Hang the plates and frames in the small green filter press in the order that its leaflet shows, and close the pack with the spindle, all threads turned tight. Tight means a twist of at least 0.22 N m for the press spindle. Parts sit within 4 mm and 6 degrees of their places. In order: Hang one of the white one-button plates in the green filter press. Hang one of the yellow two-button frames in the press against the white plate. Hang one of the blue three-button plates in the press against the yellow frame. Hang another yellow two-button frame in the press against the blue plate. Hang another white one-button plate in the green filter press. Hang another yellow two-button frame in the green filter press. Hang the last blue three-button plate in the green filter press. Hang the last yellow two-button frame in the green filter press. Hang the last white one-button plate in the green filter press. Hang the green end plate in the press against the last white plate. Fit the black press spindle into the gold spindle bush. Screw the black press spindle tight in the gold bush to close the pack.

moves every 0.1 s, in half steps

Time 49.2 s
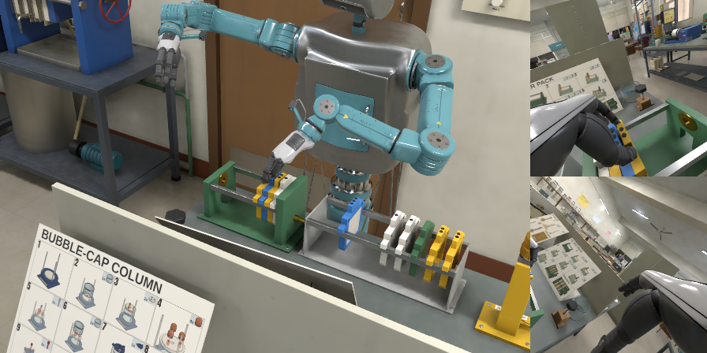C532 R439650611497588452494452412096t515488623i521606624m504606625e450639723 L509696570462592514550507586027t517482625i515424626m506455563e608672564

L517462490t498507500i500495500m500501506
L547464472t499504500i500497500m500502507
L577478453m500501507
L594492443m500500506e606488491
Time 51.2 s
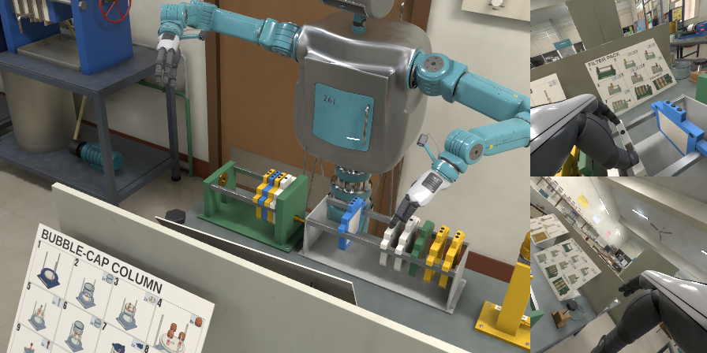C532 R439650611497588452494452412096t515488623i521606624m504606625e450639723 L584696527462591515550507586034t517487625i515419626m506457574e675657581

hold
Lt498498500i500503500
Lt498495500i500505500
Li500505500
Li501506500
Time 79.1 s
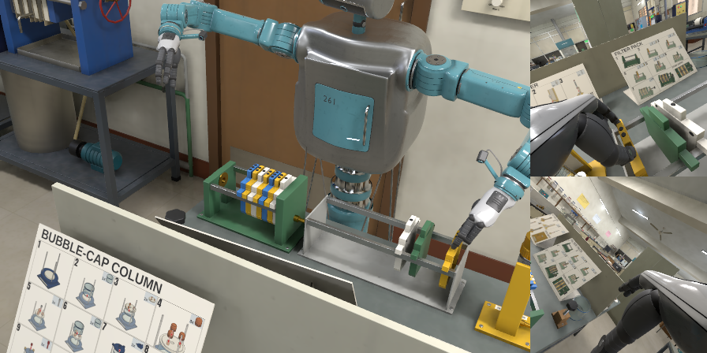C532 R439650611497588452494452412096t515488623i521606624m504606625e450639723 L615696509464592513550507586025t516480624i515424625m507456574e680651585

Lt500492499i501511499m500500497
Lt499489498i501513498
L499500502m500500497
L499480502t499488498i501513498m500500497
L498452499t500490498i501511498m500500497
L498418499t501493499i501507499m500500497
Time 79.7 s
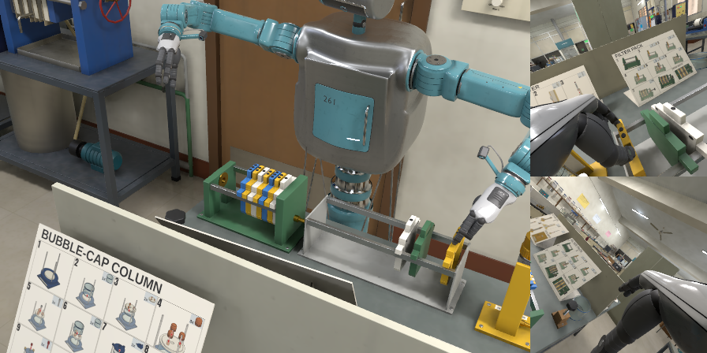C532 R439650611497588452494452412096t515488623i521606624m504606625e450639723 L614691509464592513550507586024t515480624i515426626m507456569e680651585

L497396501t501494499i501505499m500500497
L491388505t501493499i501507499m500500497
L480392511t501492499i501508499m500500497e486482483
L459406524t501490499i501510499e484480482
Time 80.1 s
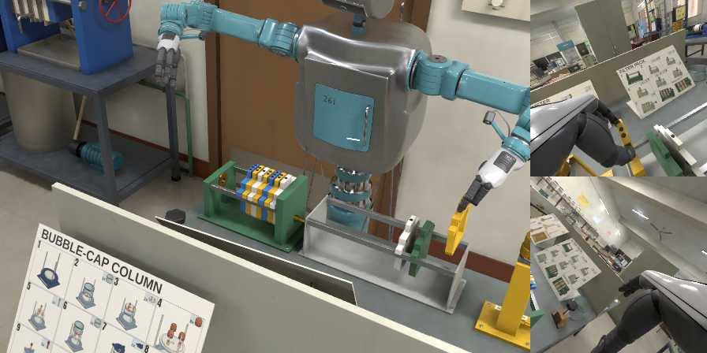C532 R439650611497588452494452412096t515488623i521606624m504606625e450639723 L612669510464592513550507586024t516480624i515425625m507456566e678648583

L439420537t501489498i501511498m500499498e482482481
L421448547t501488498i501512498m500499498e482488481
L411470551e482490481
L406488556e480490481
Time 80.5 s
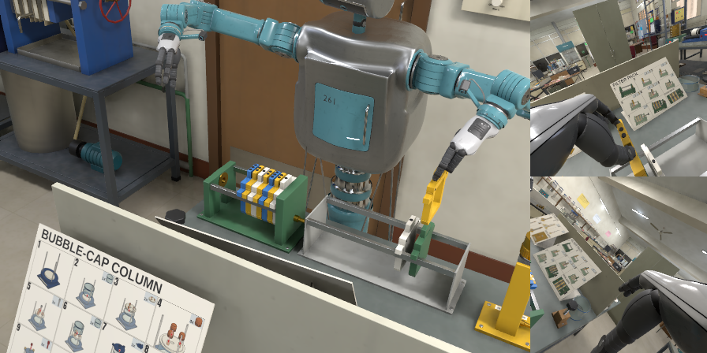C532 R439650611497588452494452412096t515488623i521606624m504606625e450639723 L597657519464593513550507586024t516480624i515426626m507455563e674645579

L406496557
L403500558
L403500558
L404500557
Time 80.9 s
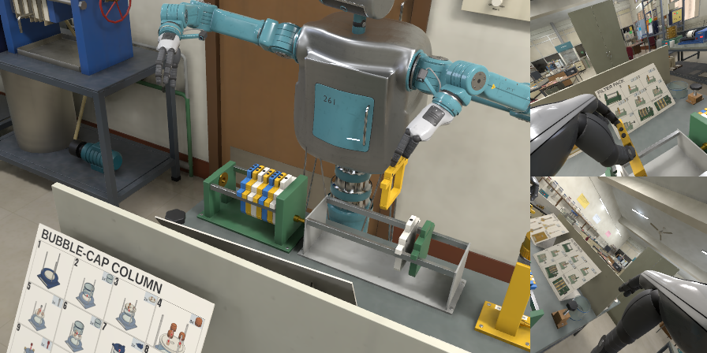C532 R439650611497588452494452412096t515488623i521606624m504606625e450639723 L576657531464593513550507586024t516480624i515426626m507455563e667643574

L404500557
L404500557e440480468
L404500557e435478470
L403500558e428478471
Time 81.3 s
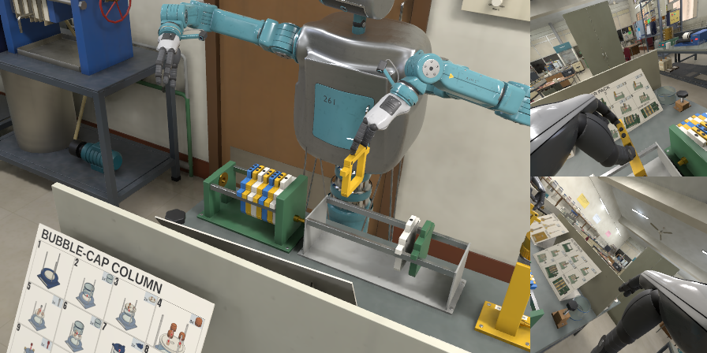C532 R439650611497588452494452412096t515488623i521606624m504606625e450639723 L558657542464593513550507586024t516480624i515426626m507455563e654639567

L405500559
L406498557
L404500557
L404500557e400480490
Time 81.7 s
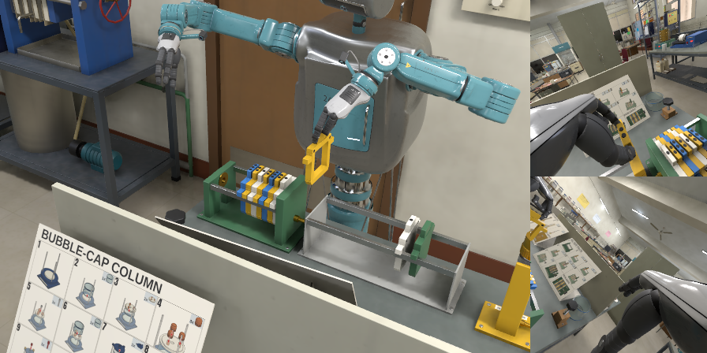C532 R439650611497588452494452412096t515488623i521606624m504606625e450639723 L535657555464593513550507586024t516480624i515426626m507455563e635635562

L404500557e400474499
L404500557
L405498559
L405500559
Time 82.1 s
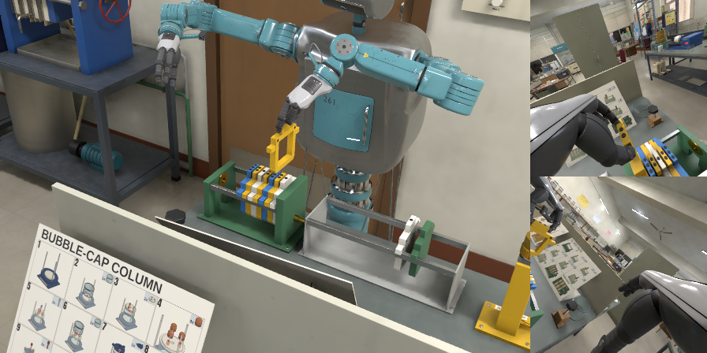C532 R439650611497588452494452412096t515488623i521606624m504606625e450639723 L514657567465593513550507586024t516480624i515426626m507455563e613631562

L406502557e404486526
L412518553t502487498e411494529
L423532547e420506529
L451544529e452516516
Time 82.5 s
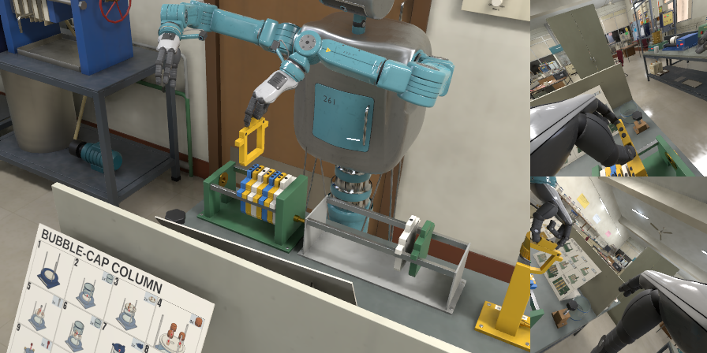C532 R439650611497588452494452412096t515488623i521606624m504606625e450639723 L495660579465593513550507586024t516480624i515426626m507455563e593630568

L478542510
L497526503
L502510501
hold
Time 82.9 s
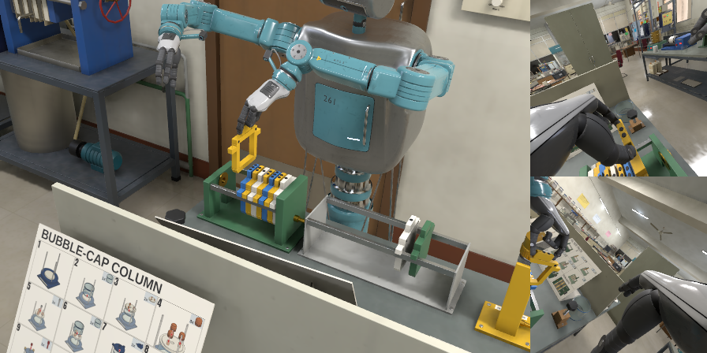C532 R439650611497588452494452412096t515488623i521606624m504606625e450639723 L492666580464592513550507586024t517480625i515426626m507455563e590632569

hold
L503522499
L503550497
L506582496
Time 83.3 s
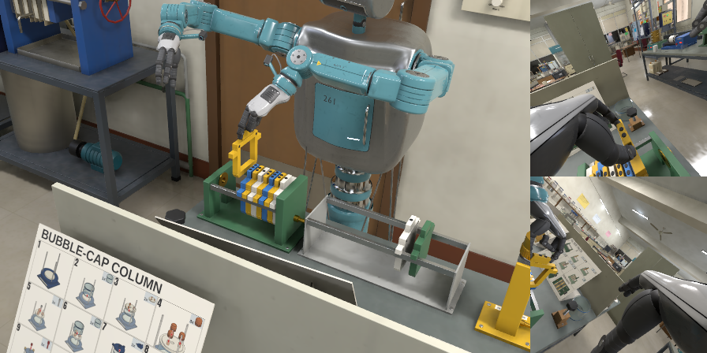C532 R439650611497588452494452412096t515488623i521606624m504606625e450639723 L493669580464592513550507586024t517480625i515426626m507455563e591635568

L506600496
L508600497e507550490
L508584497e505540493
L506560496e503530497
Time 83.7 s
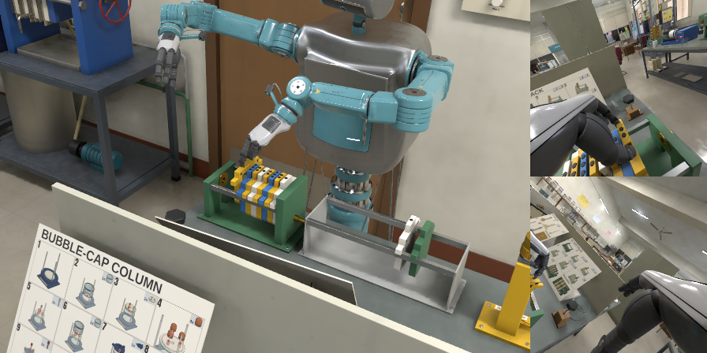C532 R439650611497588452494452412096t515488623i521606624m504606625e450639723 L494691579464592513550507586024t517480625i515426626m507455563e592646566

L503538497
L503518499
hold
hold
L499504502t500491498i501509498
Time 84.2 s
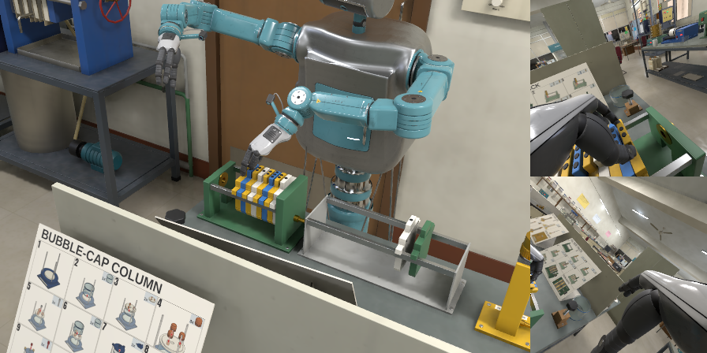C532 R439650611497588452494452412096t515488623i521606624m504606625e450639723 L495696579464592513550507586024t517479625i515426626m507455563e592649566

L499504502499500497500t500497500i500503500
Lt500501500i500499500
Lt500502500i500499500
L500504500499500497500t500502500i500499500
